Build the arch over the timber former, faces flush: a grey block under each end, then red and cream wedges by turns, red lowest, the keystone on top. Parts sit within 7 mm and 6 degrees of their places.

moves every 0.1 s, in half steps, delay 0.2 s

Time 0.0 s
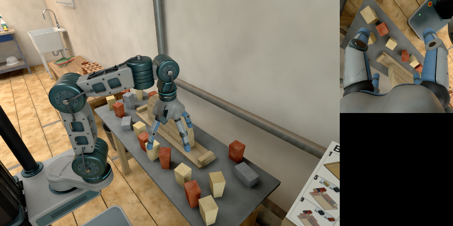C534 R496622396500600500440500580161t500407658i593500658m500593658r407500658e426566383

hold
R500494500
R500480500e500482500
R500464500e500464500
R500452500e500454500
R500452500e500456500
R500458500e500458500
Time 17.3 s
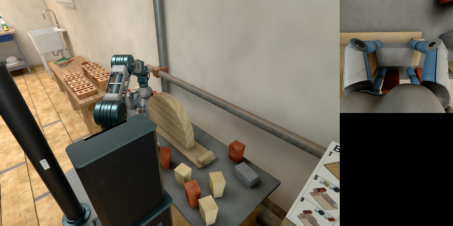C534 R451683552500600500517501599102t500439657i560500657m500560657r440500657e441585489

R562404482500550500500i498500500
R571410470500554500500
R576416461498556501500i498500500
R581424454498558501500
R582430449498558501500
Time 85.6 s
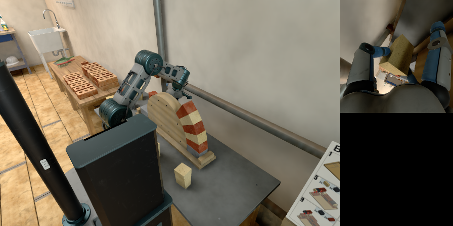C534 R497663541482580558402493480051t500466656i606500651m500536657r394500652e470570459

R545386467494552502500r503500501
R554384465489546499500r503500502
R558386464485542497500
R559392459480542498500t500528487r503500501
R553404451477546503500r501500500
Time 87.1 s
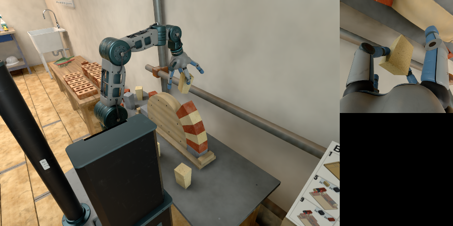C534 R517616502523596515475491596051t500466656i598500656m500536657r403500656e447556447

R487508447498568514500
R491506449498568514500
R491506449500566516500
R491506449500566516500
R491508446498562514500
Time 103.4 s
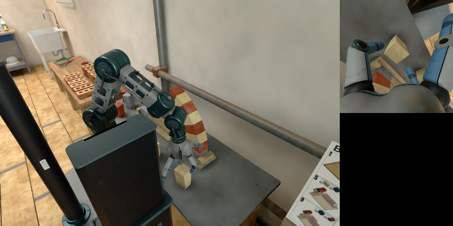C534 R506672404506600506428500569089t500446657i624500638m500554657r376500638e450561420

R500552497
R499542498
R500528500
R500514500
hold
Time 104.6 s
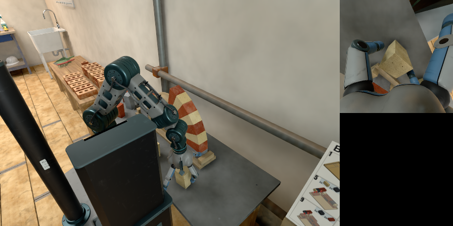C534 R506686404506600506428500569085t500449658i624500638m500552658r376500638e458567417

Rt500508500
Rt500508497i498500502m500487496r501500501
Rt500518492i495500504m500472488r504500503
Rt500528486i493500506m500457476r507500506
R500494500t500530485i493500505m500456474r507500506
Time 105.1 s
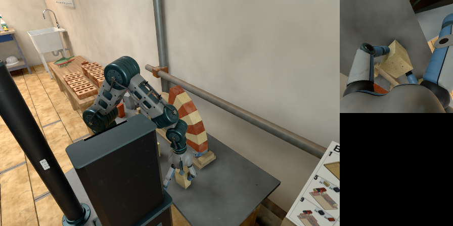C534 R506686404506600506428500569054t500464657i623500639m500537657r377500639e458567417

R500486503i493500505m500455474r507500505
R497464512496508501500i493500505r507500505
R493436526492518503500i493500505r507500505
R489410544488528507500i493500505r507500505
R484400558486536511500i493500504r507500505
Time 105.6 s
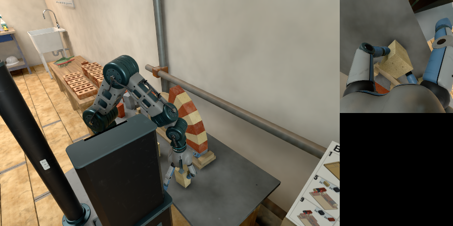C534 R505681406505600504431501572051t500466656i613500646m500536657r387500647e453563420

R483398569484542512500i493500504r507500504
R483398572484546515500i493500504m500455473
R482398575485548517500
R482400575487550515500i495500503r504500502
R479402577491548515500i495500503r505500502
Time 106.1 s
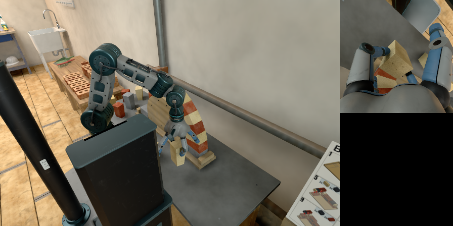C534 R501659420496600492456506590051t500466656i604500652m500536657r396500653e442558431

R476406580495548514500
R471410583497548512500
R468412589499546508500t500528487r502500501
R463416592502544506500
R460422595504544502500
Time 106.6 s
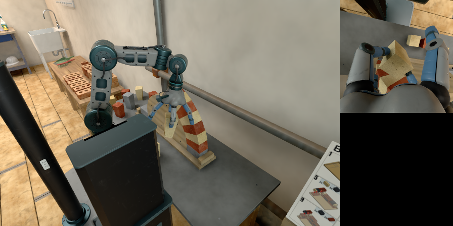C534 R494634440480597489498511599051t500466656i598500656m500536657r402500655e439556437

R461428596506546498500
R465434598506550495500
R477446591505552493500
R495460578503550490500
R506472559503542490500
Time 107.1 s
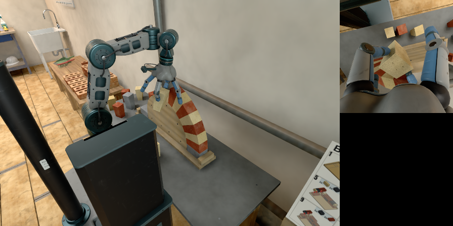C534 R484614465479598501539507592051t500466656i597500656m500536657r403500656e434556442

R510484538502530493500
R509492518500518497500
R505496506
hold
hold
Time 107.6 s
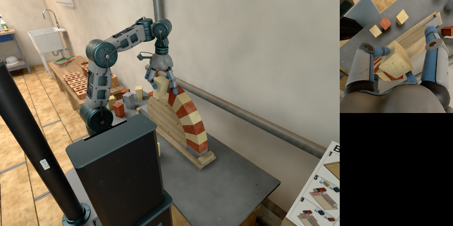C534 R485609479487599507567503574051t500466656i597500656m500536657r403500656e434557445

Rt500527489i508500495r492500496
Ri515500491r483500490
Ri517500489r483500489
Ri517500489r484500489
Ri516500488r485500488
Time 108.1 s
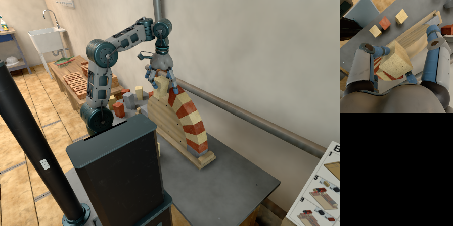C534 R485609479487599508568503574051t500466657i607500651m500536657r393500650e434557446

Ri512500490r488500490
hold
Ri504500496
hold
hold
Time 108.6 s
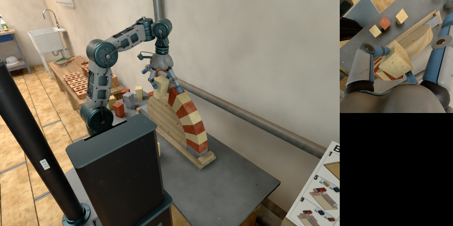C534 R485609479487599508568503574051t500466657i626500636m500536657r374500636e434557446

R506496508500506497500
R515496519499514496500
R531498537498522494500
R547500547498526494500
R545500544499520496500
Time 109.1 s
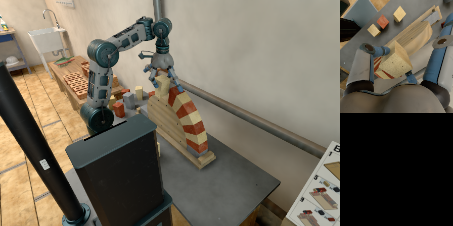C534 R488608483491599508574502567051t500466657i627500635m500535657r374500636e437558448

R532502531500510497500
R514512517
R503528508
R500542503
R500544497
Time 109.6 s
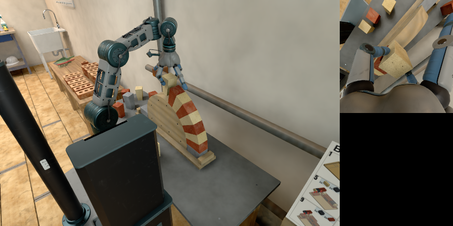C534 R495612491493599508580501560051t500465657i627500635m500535657r374500636e443562454

R504534492
R507522489
R505510491
R504504492
hold
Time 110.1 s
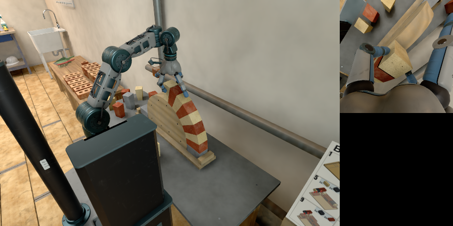C534 R497620489494599508580500560051t500465657i627500635m500535657r374500636e444568457

hold
R502504499t500521492i501500499m500465482
R500502500t500507498m500487496
R495494507500502500500t500499500i500500501m500501500
R486484518499504498500t500497500m500503500
R464468538500512497500t500496500m500505500
R442458556501524494500t500483500i499500501m500517500r501500501
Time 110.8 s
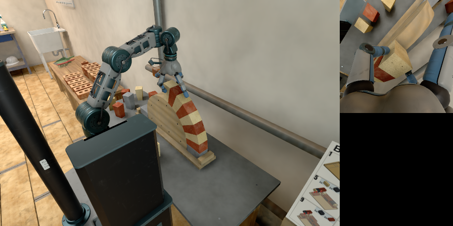C534 R496620490494599508581500559055t500463657i627500635m500537657r374500636e443567457

R420468560501538492500t500483500i498500502m500516500
R404488560501550492500t500488500m500512500r501500502
R396510561502554493500t500497500m500504500e424516519
R395528564503550498500i499500501r501500501e423536522
R398544564507546499500e425554521
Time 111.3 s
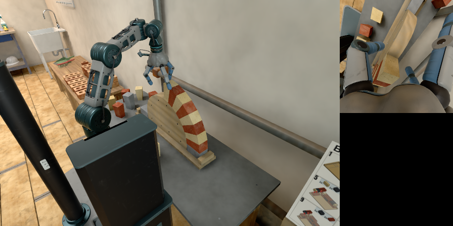C534 R477613504503600509595494531088t500446657i625500637m500553657r375500637e428564460

R401552562510542500500e429572520
R403558561513538500500e431580513
R404560560513538497500e432588510
R404564555515538493500e426588502
R402564554518536491500e422590498
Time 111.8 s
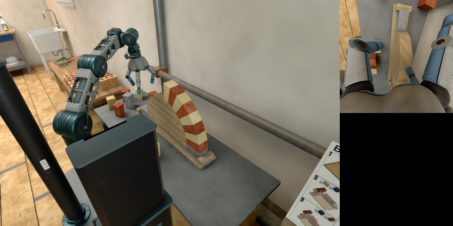C534 R451626521507599515599494491088t500447657i624500638m500553657r376500638e409582464

R401564552521536488500e419592487
R405566551523534487500e421592480
R419560543523526487500
R434552536523518490500
R447548533522512493500
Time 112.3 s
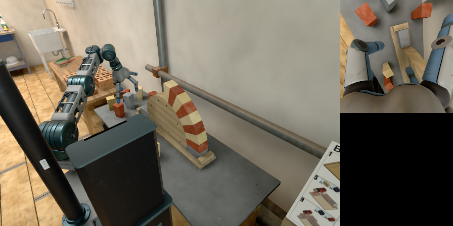C534 R428641533521595524591490460088t500447657i624500638m500553657r376500638e393600462

R449550532522510493500
R443558534527508492500
R434570542529506492500e470550442
R432578546528504493500e472542458
R435576543523504497500
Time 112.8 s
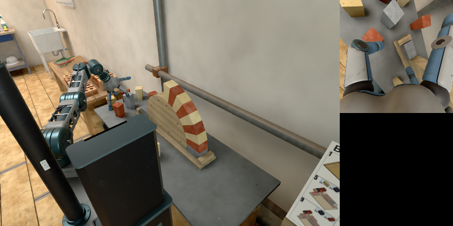C534 R413655543532586539584494446088t500447657i624500638m500553657r376500638e382617455

R449560532516500498500
R469540522
R486518511
hold
hold
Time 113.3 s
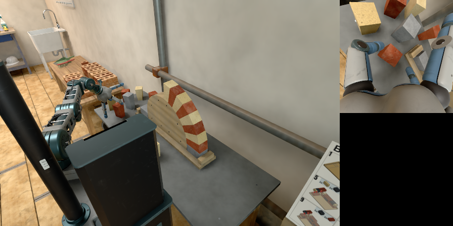C534 R399671552536578552582500443088t500447657i624500638m500553657r376500638e375626450

hold
R502518499e502504499
R503536500e503502495
R503546500
R502542499
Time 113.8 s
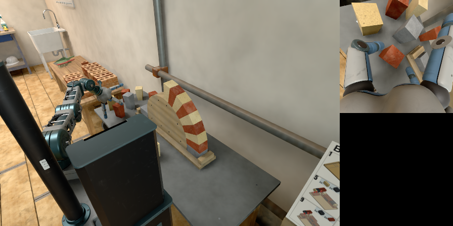C534 R398673553536578552582500443088t500447657i624500638m500553657r376500638e375627450

R499534498
R499522498
R500512500
hold
hold
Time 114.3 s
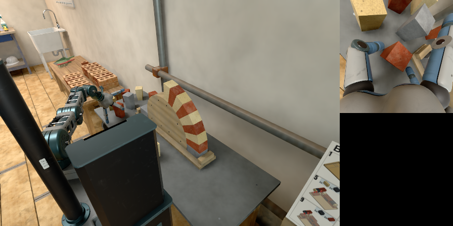C534 R398683552536578552582500443088t500447657i624500638m500553657r376500638e376631450

hold
Rt500506500m500494500
Rt500512500m500488500
Rt500512500m500488500
Rt500512500m500488500
Rt500512500m500488500
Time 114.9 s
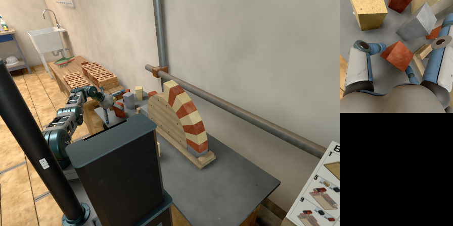C534 R399683553536578552582500443069t500457657i624500638m500545658r376500638e376631449

Rt500503499m500495499r501500501
Rt500512495i497500503m500481493r504500504
Rt500523490i494500505m500465483r507500506
R500498500t500530485i493500506m500456474
R502490499t500529486i493500506m500458475r507500505
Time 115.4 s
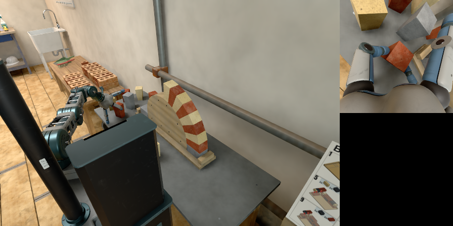C534 R399684553536578552583500444053t500464656i623500639m500536657r378500640e376631450

R505478496498502501500t500530486i493500505m500457475r507500505e500476500
R520456487494502505500i493500505r507500505e517446499
R537440473486502508500i493500505m500456474r507500505e532424498
R565424454477502516500i493500505r507500505
R583416440470500521500i493500505r507500504
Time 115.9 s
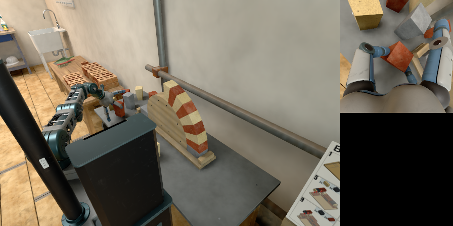C534 R401678551534580549582500443051t500465656i612500648m500535657r388500648e377626450

R594416432469500522500r507500504
R593420430469500522500i498500501r507500504
R588424431472500522500i502500499r507500504
R582430436476500518500
R562448449484500512500i500500499r503500501
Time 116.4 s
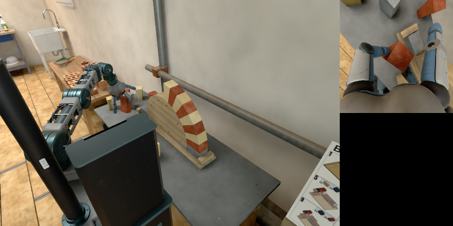C534 R425657532517595524582500443051t500465656i605500652m500535657r399500654e396604449

R537466469491500507500i501500499
R516484485
R506492495t500529487i496500502
hold
hold
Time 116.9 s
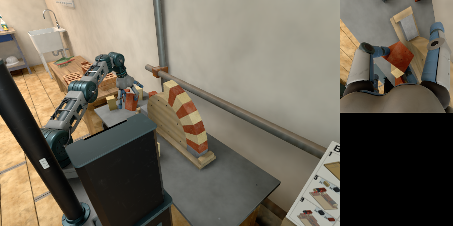C534 R434650525511598517582500443051t500465656i607500651m500535657r402500656e402598449

Ri495500502
B502500500
Ri495500502 B509500500
B518500500
B528500499
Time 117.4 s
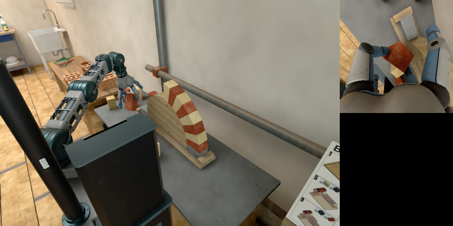C534 R434649525511598517582500443051t500465656i600500655m500535657r402500656e402598449

B537500499
B545500499
B552500499
B558500498
B562500498
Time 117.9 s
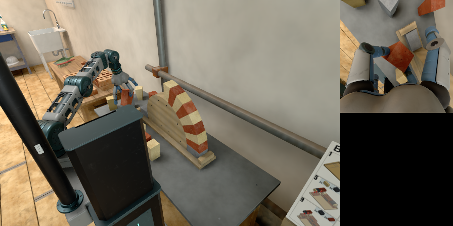C534 R422650541511598517582500442051t500465656i598500655m500535657r402500656e392598462

B565500498
B567500498
B567500497
B566500497
B564500497
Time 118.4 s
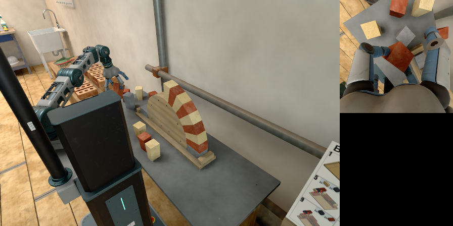C534 R402650569512598516581500442051t500465656i598500655m500535657r402500656e371598490

B560500498
B554500498
B547500498
B540500498
B532500499
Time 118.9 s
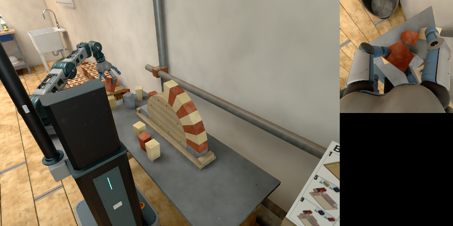C534 R383650595512598516581500441051t500465656i598500655m500535657r402500656e351598518

B523500500
B513500500
hold
hold
R514494492 B500500500
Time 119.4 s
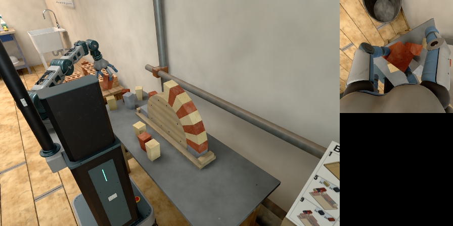C534 R376650606512598516581500441051t500465656i598500655m500535657r402500656e342598530

R527492486497496500500
R553490471490486503500
R576490458481476505500
R589490451475466507500
R585492449471460508500
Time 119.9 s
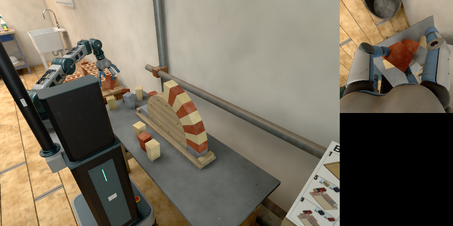C534 R384649601510599512584498447051t500465656i597500655m500535657r402500656e345596530

R579494446472458507500
R578496444475460507500
R578500444476460508500
R578506447475462507500
R580516450474462503500
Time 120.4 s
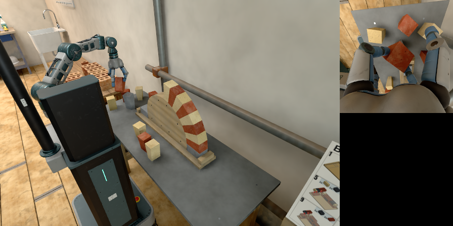C534 R407648586503599489599495485051t500465656i597500656m500535657r402500656e361576539

R581524452472460499500t500528487m500455473
R582534456469458496500
R582542459464458493500
R579546461459458489500
R574546462457460488500
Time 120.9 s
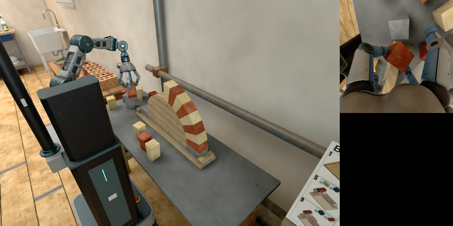C534 R427654574510595469598496519051t500465656i597500656m500535657r402500656e373571548

R566546461458460485500
R555544460459462484500
R532544463468470485500
R511540466477480487500
R496530475487488493500
